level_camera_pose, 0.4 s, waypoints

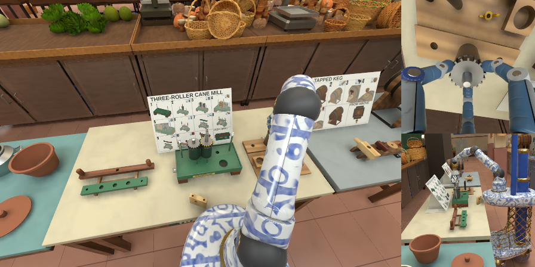R 373 602 560, 1 100 0, -99 1 13, 48, tips 0 -34 146, 27 16 146, -26 14 146. Base. Head -5 48. Camera 722, 0 74 67, 100 0 0
R593651390501600500401501513048t500500500i500500500m500500500 B500500500 E500500

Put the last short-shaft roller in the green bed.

R588638390501600500401501513033t500532485i460477473m538479475
